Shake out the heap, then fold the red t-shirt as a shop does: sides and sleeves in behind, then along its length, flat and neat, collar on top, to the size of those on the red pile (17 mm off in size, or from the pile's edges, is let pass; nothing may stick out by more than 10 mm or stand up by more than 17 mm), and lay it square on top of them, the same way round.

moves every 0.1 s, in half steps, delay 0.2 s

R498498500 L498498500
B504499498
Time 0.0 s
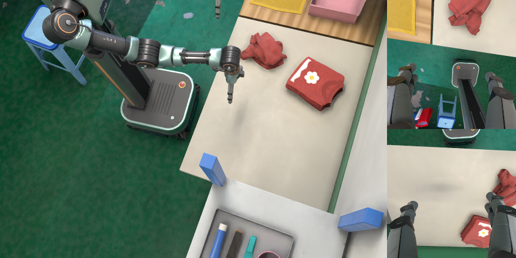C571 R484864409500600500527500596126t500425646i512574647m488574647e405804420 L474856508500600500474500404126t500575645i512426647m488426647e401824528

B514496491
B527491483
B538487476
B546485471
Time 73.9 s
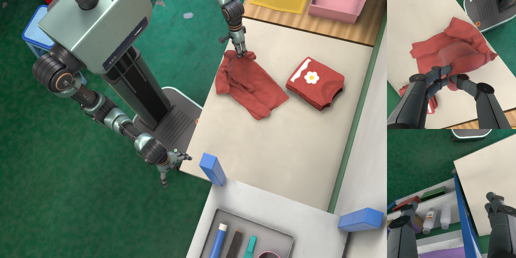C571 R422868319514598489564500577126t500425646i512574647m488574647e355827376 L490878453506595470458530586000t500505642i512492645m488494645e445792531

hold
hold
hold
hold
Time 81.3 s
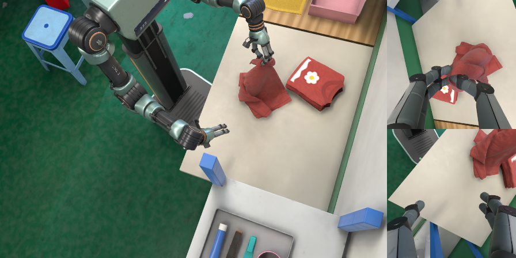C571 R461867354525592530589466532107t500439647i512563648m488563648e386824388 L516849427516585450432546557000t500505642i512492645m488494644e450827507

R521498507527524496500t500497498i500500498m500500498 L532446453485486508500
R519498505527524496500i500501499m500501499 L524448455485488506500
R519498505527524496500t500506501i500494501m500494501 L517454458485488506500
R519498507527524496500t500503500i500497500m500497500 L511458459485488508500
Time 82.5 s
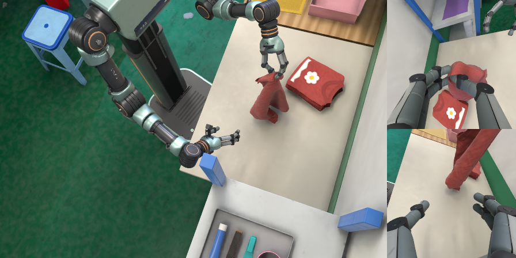C571 R475866358556561555582462458085t500448646i512550647m488550647e385821380 L525824399512570430413541527000t500505642i512492645m488494644e464824483

R519498509527524496500t500504500i500496500m500496500 L493482470490498515500
R517500509523522498500t500501500 L494486475492496513500
R515498507519520497500t500506500i500495500m500495500 L494490477492496511500
R509498506514514498500t500499500i500499500m500499500 L495492483493498507500
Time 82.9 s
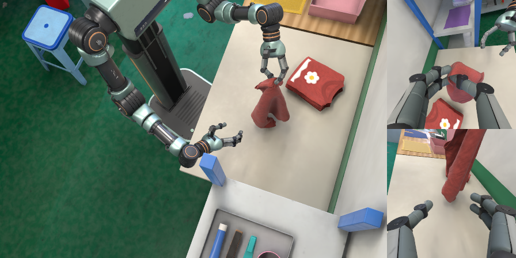C571 R480866359568549555572471437072t500455646i512544647m488544647e384822381 L523821391506567426408533522000t500505642i512492645m488494644e466822478

R505498505511508498500t500499500i500499500m500499500 L495496493495498503500
R501498504504504499500t500499500 L496498499
L498498502500500502500
hold
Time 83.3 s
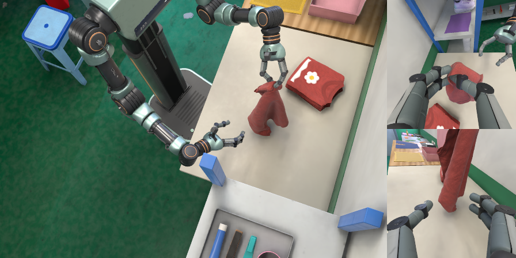C571 R482866360573542553566477428071t500454646i512542647m488542647e384822382 L523820388504564423406529519000t500505642i512492645m488494644e465821475

hold
hold
hold
hold
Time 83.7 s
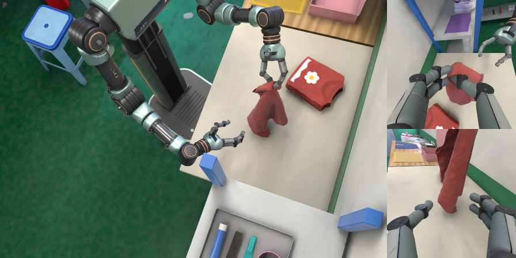C571 R482866360573542553566476428070t500456646i512542647m488542647e383822383 L523820388504564423406529519000t500505642i512492645m488494644e465821475

L499498504
hold
hold
hold
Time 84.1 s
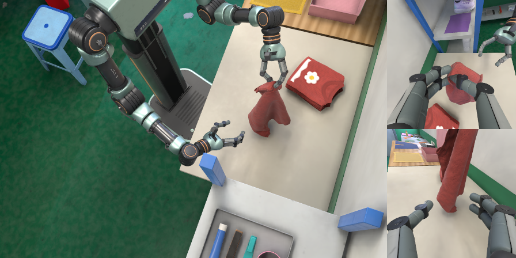C571 R482866360573542553566476428070t500456646i512542647m488542647e383822383 L523820388504564423406529519000t500505642i512492645m488494644e466821475

hold
hold
hold
hold
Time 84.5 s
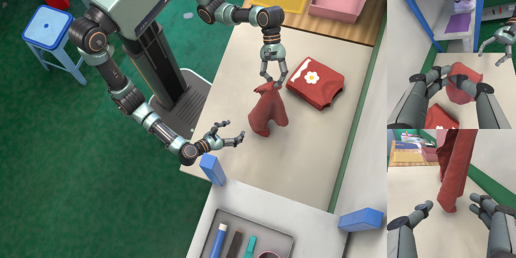C571 R482866360573542553566476428070t500456646i512542647m488542647e383822383 L523820388504564423406529519000t500505642i512492645m488494644e466821475

hold
hold
R499500506502502500500i500499500m500499500 L498498502500498502500
R500500510504504499500i500499500m500499500 L498498502499496504500
R503502519507508497500t500504500i500497500m500497500 L498498502499494508500
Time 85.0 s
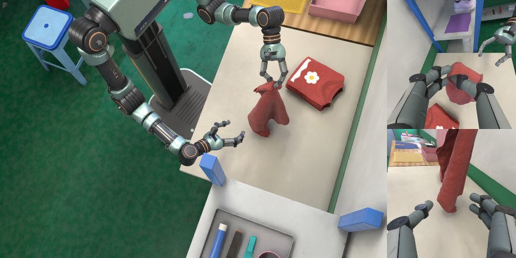C571 R482866360573542553566477428070t500456646i512542647m488542647e383822383 L523820388504564423406528519000t500505642i512492645m488494644e466821475

R506504527509512497500t500503500i500498500m500498500 L498498502500492512500
R504508535512514498500t500505500i500496500m500496500 L500496500500488514500
R506508539515516496500t500502500i500499500m500499500 L500496500499486516500
R506508537515516496500t500503500i500497500m500497500 L498498500499486518500
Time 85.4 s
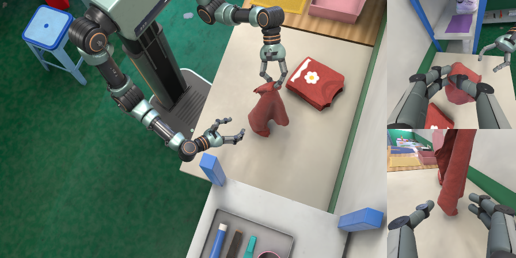C571 R483867364578538550560480423065t500458646i512540647m488540647e382824386 L523820388503564424403522514000t500505642i512492645m488494644e466821475

R508508540515518496500t500501500i500499500m500499500 L498498500499488518500
R508508538513518496500 L498498498499488518500
R508510540513516496500t500501500i500499500m500499500 L498498500499486518500
R508510540515516496500 L498498500499486518500
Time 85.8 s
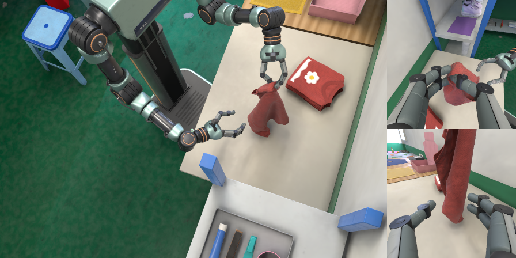C571 R485869372584531544549488414061t500461646i512538647m488538647e379826395 L523820387502565424401509505000t500504642i512492645m488494644e466821475

R506508539515516496500 L498498500499486516500
R504506535513516496500i500499500m500499500 L500498500497488516500
R505506531511514496500t500501500 L498498500498490514500
R504506523509508497500t500505499i500497499m500497499 L498498500500492510500
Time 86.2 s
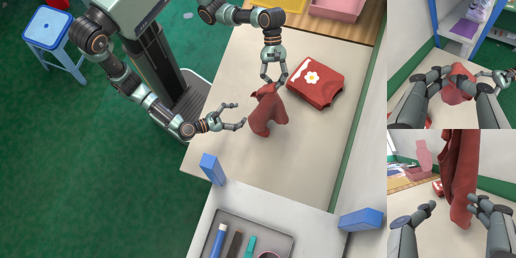C571 R487871380590524536539496408059t500461646i512538647m488538647e378827404 L523820387502565424400496494000t500504642i512492645m488494644e466821474

R502502514504504499500t500501500i500499500m500499500
Ri500499500m500499500 L498496500500498502500
R498498502500502500500
hold
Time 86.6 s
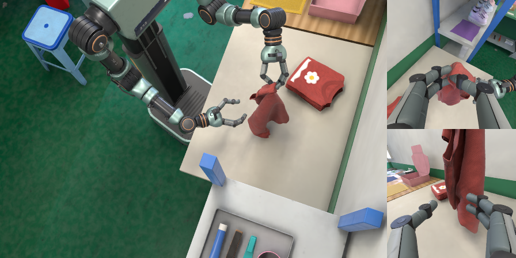C571 R489872384592521532533500406055t500464646i512536646m488536646e377827410 L523820386501564424401490490000t500504642i512492645m488494644e467821474

hold
hold
hold
hold
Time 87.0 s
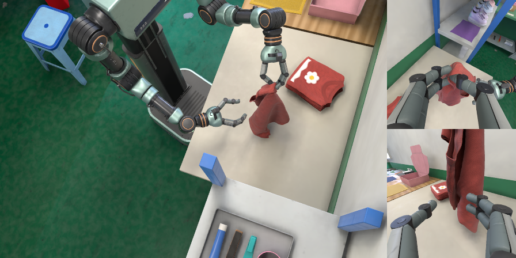C571 R488872384593521532532500405056t500463646i512536647m488536647e377827410 L523820386501564423401489489000t500504642i512492645m488494644e467821474

hold
hold
L500498502
hold
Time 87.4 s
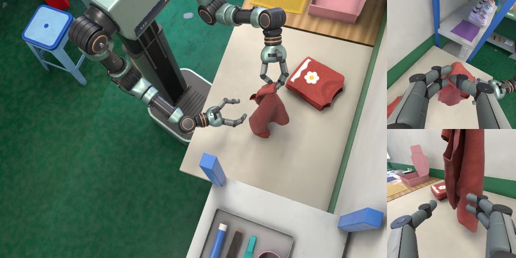C571 R488872384593521532532500405056t500463646i512536647m488536647e377827410 L523820386501564423401489489000t500504642i512492645m488494644e467821474

hold
L498498502
hold
hold
hold
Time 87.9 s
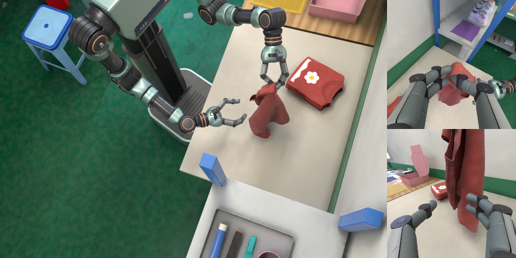C571 R488872384593521532532500405056t500463646i512536647m488536647e377827410 L523820386501564423401489489000t500504642i512492645m488494644e467821474

hold
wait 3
R501500506500498500500t500502500i500498500m500498500
R504502511500498498500t500504499i500497500m500497500
R511504518500496498500t500513498i500491499m500491499
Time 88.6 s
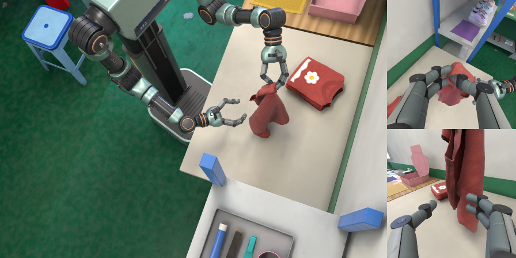C571 R488872384592521532532500405056t500463646i512536647m488536647e377827410 L523820386501564423401489489000t500504642i512492645m488494644e467821474

R518506523501492496500t500502500i500499500m500499500
R524508528503490496500t500507499i500494499m500494499
R526508527503490496500t500498501i500499501m500499501
R529508523501490496500i500499500m500499500
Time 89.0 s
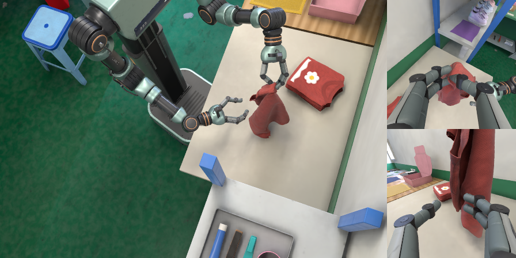C571 R492874388591519536537500407044t500470645i512531646m488531646e381827410 L523820386501564423401489489000t500504642i512492645m488494644e467821474

R529506519501490496500
R528504513503492496500
R527504508503492496500
R523504506
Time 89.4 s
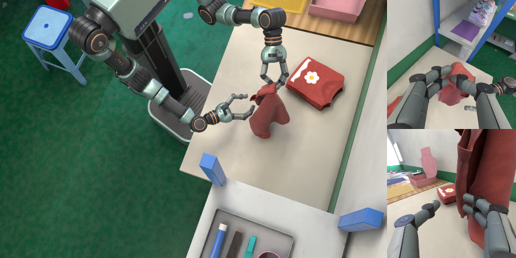C571 R498876392589516543543500410043t500469646i512530646m488530646e389826407 L523820386501564423401489489000t500504642i512492645m488494644e467821474

R520502503
R516502503500500500500
R512500502
R508500501
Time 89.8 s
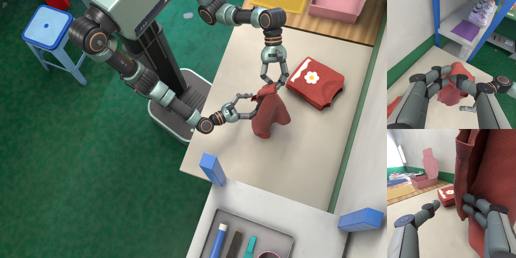C571 R503877393588514545546500411043t500469646i512530646m488530646e396824403 L523820386501564423401489489000t500504642i512492645m488494644e467821474

R506500501
hold
R500498500
hold
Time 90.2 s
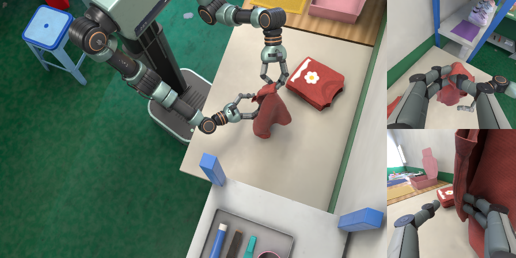C571 R506877393588514545546500411043t500469646i512530646m488530646e399823401 L523820386501564423401489489000t500504642i512492645m488494644e467821474

hold
hold
hold
hold
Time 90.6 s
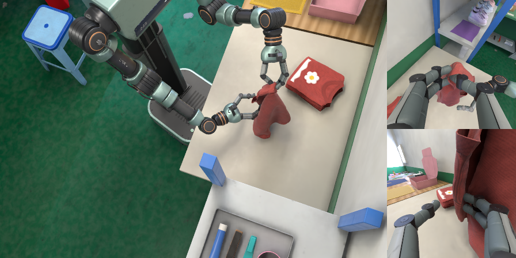C571 R506877393588514545546500411043t500469646i512530646m488530646e399823401 L523820386501564423401489489000t500504642i512492645m488494644e467821474

hold
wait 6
R502498502
R504498503t500502500i500498500m500498500
R506498503t500505499i500497500m500497500
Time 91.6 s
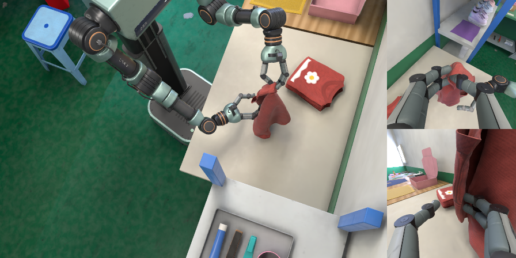C571 R506878393588514545546500411043t500469646i512530646m488530646e399823401 L523820386501564423401489489000t500504642i512492645m488494644e467821474

R506498501t500504500
R504496499t500501500i500499500m500499500
R502498498t500509498i500494499m500494499
Rt500501500i500497500m500497500
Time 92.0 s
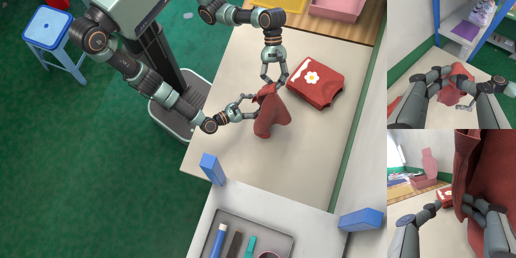C571 R507878393588514545546500411037t500473645i512527646m488527646e401822400 L523820386501564423401489489000t500504642i512492645m488494644e467821474

Rt500506498i500495499m500495499
Rt500497501i500500501m500500501
Rt500500501
R498498500t500506499i500496499m500496499
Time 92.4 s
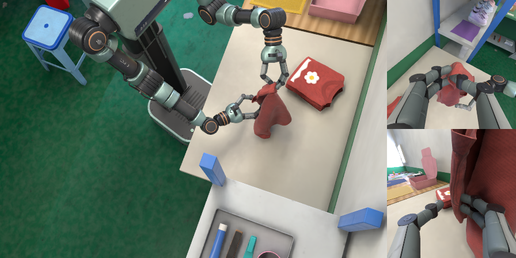C571 R508878393588514545546500411029t500478644i512523646m488523646e401822400 L523820386501564423401489489000t500504642i512492645m488494644e467821474

Rt500502500i500498500m500498500
Rt500507498i500493499m500493499
Rt500500501i500498501m500498501
R498496500t500501500i500499500m500499500
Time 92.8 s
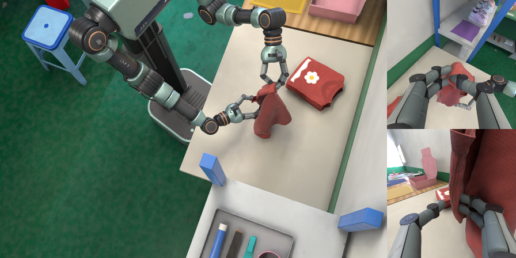C571 R508878393588514545546500411024t500480644i512522646m488522646e402822400 L523820386501564423401489489000t500504642i512492645m488494644e467821474

Rt500506499i500496499m500496499
R498498500t500501500i500499500m500499500
R500498500t500508497i500493498m500493498
Rt500498502i500499501m500499501
Rt500504499i500497499m500497499
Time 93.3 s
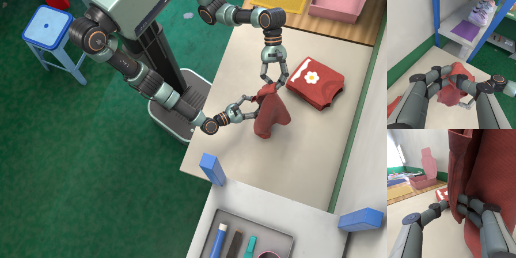C571 R508878392588514545546500411016t500485644i512517646m488517646e402822399 L523820386501564423401489489000t500504642i512492645m488494644e467821474

Rt500495502i500503501m500503501
Rt500501500i500499500m500499500
Rt500504499i500497499m500497499
R498498500t500508497i500494498m500494498
Rt500514494i500489496m500489496
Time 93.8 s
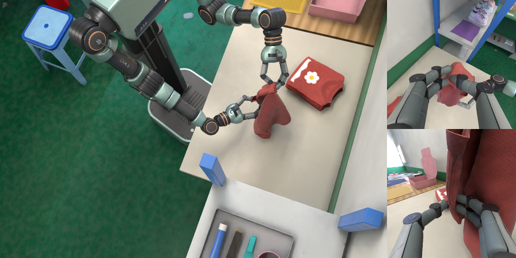C571 R508878392588514545546500411014t500485644i512516646m488516646e402821399 L523820386501564423401489489000t500504642i512492645m488494644e467821474

Rt500498501i500502501m500502501
Rt500502500i500498500m500498500
R498496500t500509496i500493498m500493498
Rt500518491i500486494m500486494
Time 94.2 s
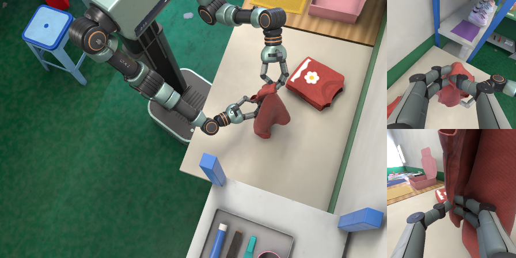C571 R508878392588514545546500411001t500492642i512511644m488511644e402821399 L523820386501564423401489489000t500504642i512492645m488494644e467821474

Rt500516491i500486494m500486494
R498498502t500515492
Rt500515492
hold
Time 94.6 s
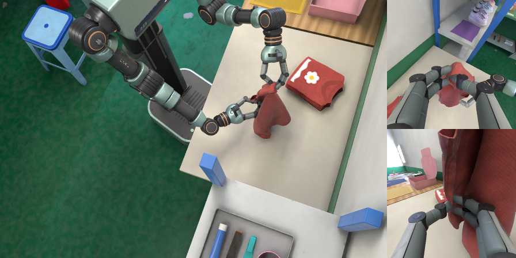C571 R508878392588514545546500411000t500496641i512508644m488508644e402821399 L523820386501564423401489489000t500504642i512492645m488494644e467821474

Ri500487494
Rt500516491i500486494m500486494
hold
hold
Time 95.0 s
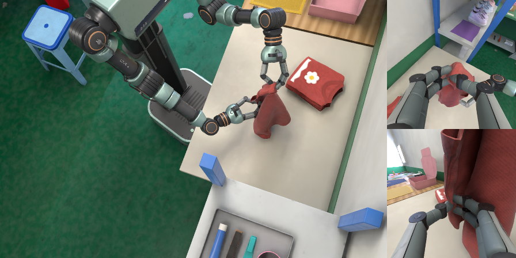C571 R508878392588514545546500411000t500496642i512508644m488508644e402821399 L523820386501564423401489489000t500504642i512492645m488494644e467821474

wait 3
R496496497498500500500
R493494495496500499500 L500496502501502496500
R488492486493500503500 L500496502501504494500
R485486479489500504500 L499496504502506490500
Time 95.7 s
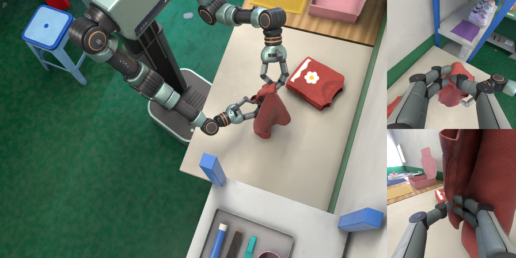C571 R508877391588514545546499411000t500496642i512508644m488508644e402821399 L523820386501564423401490490000t500504642i512492645m488494644e467821474

R482482473485500504500 L501496504504508488500
R481478469483502503500m500486494 L503494505504508487500
R479476466481502505500 L505494505503508484500
R479472464479500505500 L505494505503510482500
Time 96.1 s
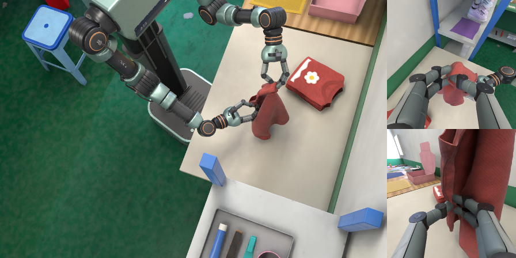C571 R505875386588521544546493411000t500496642i512508644m488508644e397823400 L524819387502566425400497494000t500504642i512492645m488494644e467820474

R481470467481500505500 L503496505505510485500
R483468467481500505500i500486493 L503494505505510485500
R485466467481500505500 L505494505505510485500
R485466467481500507500 L505494505505510483500
